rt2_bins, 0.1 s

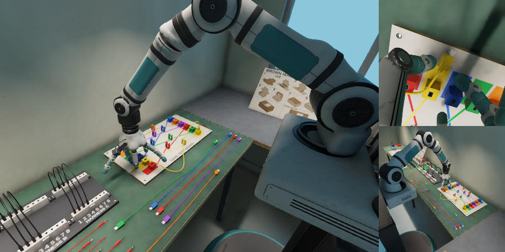R 618 133 811, -7 3 -100, 77 -64 -7, 75, tips 0 -24 146, 112 -36 129, 14 20 147, -52 72 146, -111 -36 129. Base. Camera 162 532 1367, 41 -74 -54, -85 -52 7

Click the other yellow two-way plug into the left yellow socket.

0 128 128 124 126 127 128 129 128 128 128 128 128 128 128 128 128 128 128 128 128 128 128 128 128 128
